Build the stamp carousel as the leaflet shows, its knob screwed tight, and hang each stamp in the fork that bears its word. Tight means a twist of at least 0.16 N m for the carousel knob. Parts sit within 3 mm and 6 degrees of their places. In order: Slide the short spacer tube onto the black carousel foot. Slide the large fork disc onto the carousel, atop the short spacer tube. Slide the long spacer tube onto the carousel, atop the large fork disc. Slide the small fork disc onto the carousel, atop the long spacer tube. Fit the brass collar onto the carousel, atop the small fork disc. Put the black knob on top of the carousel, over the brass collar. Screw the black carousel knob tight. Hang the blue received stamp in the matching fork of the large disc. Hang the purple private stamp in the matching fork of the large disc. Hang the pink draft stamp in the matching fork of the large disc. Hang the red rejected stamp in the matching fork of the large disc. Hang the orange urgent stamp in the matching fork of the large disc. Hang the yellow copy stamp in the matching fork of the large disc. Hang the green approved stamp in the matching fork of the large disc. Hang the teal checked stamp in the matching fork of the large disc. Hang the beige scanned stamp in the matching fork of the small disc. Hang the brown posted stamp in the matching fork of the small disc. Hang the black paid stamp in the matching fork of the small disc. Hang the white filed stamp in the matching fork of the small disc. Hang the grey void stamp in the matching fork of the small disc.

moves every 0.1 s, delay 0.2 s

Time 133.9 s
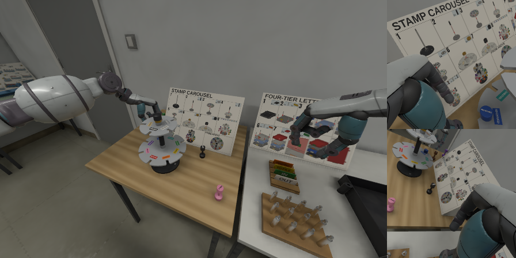C534 R580557319500600500440500580023t521528654i523588655m508554592e662527209 L449587398525594476432499427019t521470653i523414655m509446592e348546302 E522535

L476507542501483500500
L477507543501484500500
L478506543501484501500
L478505543501484501500
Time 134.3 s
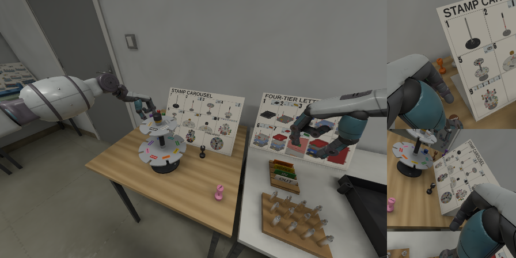C534 R580557319500600500440500580023t521528654i523588655m508554592e662527209 L439589416530594483452500412019t521470653i523414655m509446592e349547305 E522535

L478505543501484500500e512501515
L478506542501484500500
L479505541501485501500
L482505535501487501500
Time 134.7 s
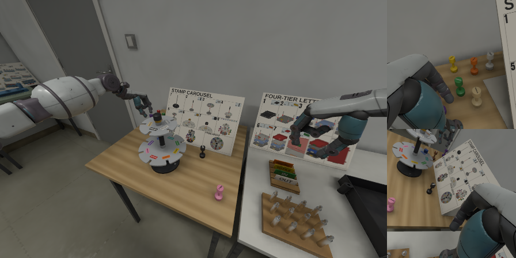C534 R580557319500600500440500580023t521528654i523588655m508554592e662527209 L430592435534594490474499404019t521470653i523414655m509446592e354549311 E522535

L486504528502489501500
L490503520502492501500
L493502513501495501500
hold
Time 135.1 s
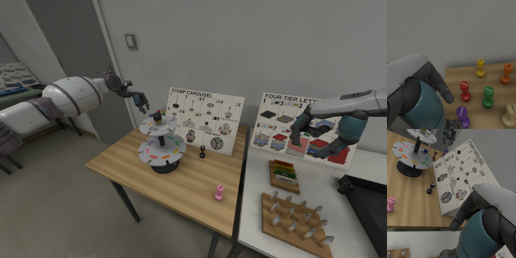C534 R580557319500600500440500580023t521528654i523588655m508554592e661527209 L422594449535594496491499400019t521470653i523414655m509446592e360551317 E522535

L499500502
hold
hold
L504504499
L507509499
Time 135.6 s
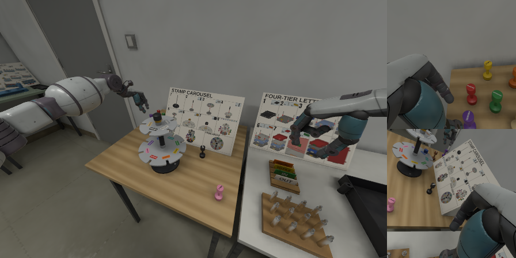C534 R580557319500600500440500580023t521528654i523588655m508554592e662527209 L421594452534594498494500400019t521470653i523414655m509446592e362551319 E522535

L510514499
L511516499
L510517499
L508515500t500499500i500502500
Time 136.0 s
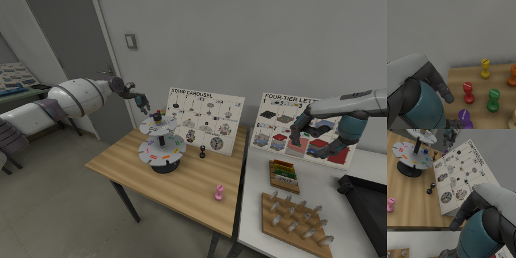C534 R580557319500600500440500580023t521528654i523588655m508554592e662527209 L424597452534594498494500400019t521470653i523414655m509446592e362552319 E522535

L506511500t500495500i500506500
L503507499t500492500i501509500
L501503499t500490500i501506500
Lt500497500i501505500
